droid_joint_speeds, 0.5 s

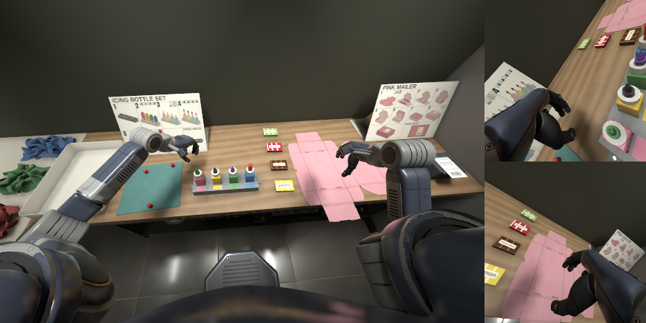R joints 92 39 -67 117 37 -88 11, 410 -399 217, 0 0 -100, 97 -25 0, 68, tips 15 5 124, 24 88 125, 7 88 125, -10 41 66, -22 39 59. L joints 54 56 -82 87 57 -58 -2, 552 188 137, 0 0 -100, -86 52 0, 31, tips 16 -24 124, 24 -70 126, 6 -70 125, -10 -41 66, -21 -39 60. Torso joints 719. Base. Camera 105 -6 710, 57 -4 -82, -7 -100 0

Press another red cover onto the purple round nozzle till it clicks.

[0.00, 0.01, 0.01, 0.00, 0.00, -0.01, 0.00, 0.29, 0.000, 0.000, 0.000, 0.000, 0.000, 0.000, 0.000, 0.000, 0.000, 0.000, 0.000, 0.000, 0.000, 0.000, 0.000, 0.09, 0.00, 0.09, -0.64, 0.43, 0.20, -0.79, 0.68, 0.000, 0.000, 0.000, 0.000, 0.000, 0.000, 0.000, 0.000, 0.000, 0.000, 0.000, 0.000, 0.000, 0.000, 0.000, -0.002, 0.000, 0.000, 0.000]
